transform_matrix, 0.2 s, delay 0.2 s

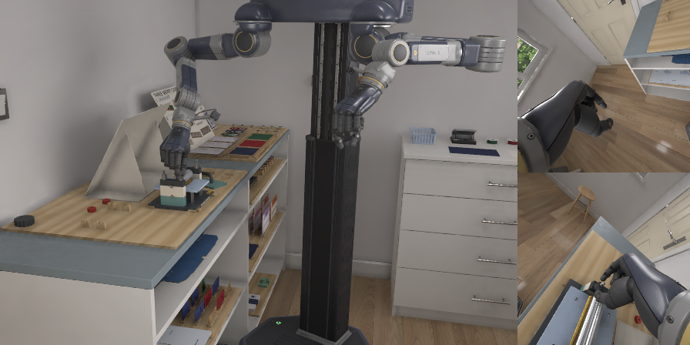R 393 -249 124, 0 0 -100, 92 38 0, 11, tips 15 28 124, 16 66 126, 7 43 73, -9 41 65, -22 39 59. L 387 299 295, 0 1 -100, -94 34 0, 12, tips 15 -28 124, 15 -66 125, 6 -44 74, -10 -40 66, -22 -39 59. Base. Camera 1521 850 569, -78 -56 -27, -58 81 1
right matrix: -0.384 0.923 0.001 0.393 0.923 0.384 -0.004 -0.249 -0.004 -0.001 -1.000 0.124; gripper: 0.011; thumb: 0.015 0.028 0.124; index: 0.016 0.066 0.126; middle: 0.007 0.043 0.073; ring: -0.009 0.041 0.065; little: -0.022 0.039 0.059
left matrix: -0.339 -0.941 -0.003 0.387 -0.941 0.339 0.005 0.299 -0.004 0.005 -1.000 0.295; gripper: 0.012; thumb: 0.015 -0.028 0.124; index: 0.015 -0.066 0.125; middle: 0.006 -0.044 0.074; ring: -0.010 -0.040 0.066; little: -0.022 -0.039 0.059
base: 0.000 0.000 0.000

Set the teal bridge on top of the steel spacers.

right matrix: -0.354 0.935 0.005 0.393 0.935 0.354 0.000 -0.248 -0.002 0.004 -1.000 0.178; index: 0.015 0.066 0.125; ring: -0.009 0.040 0.065; little: -0.021 0.039 0.059
left matrix: -0.339 -0.941 -0.003 0.387 -0.941 0.339 0.005 0.299 -0.003 0.005 -1.000 0.294; ring: -0.010 -0.041 0.065; little: -0.021 -0.039 0.059
